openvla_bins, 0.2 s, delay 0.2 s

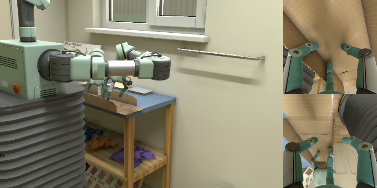R -150 0 1506, -28 84 46, -92 -10 -38, 73, tips 0 -44 146, 38 22 146, -38 22 146. L -244 33 1635, -3 97 26, 66 -18 73, 66, tips 0 41 147, 36 -21 146, -35 -21 147. Base. Camera 483, 2 -97 -26

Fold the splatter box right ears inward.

128 128 128 128 128 128 132 128 128 128 128 128 128 128 128 128 130 123 140 129 107 123 119 128 128 128 128 128 128 128 128 128 128 128 128
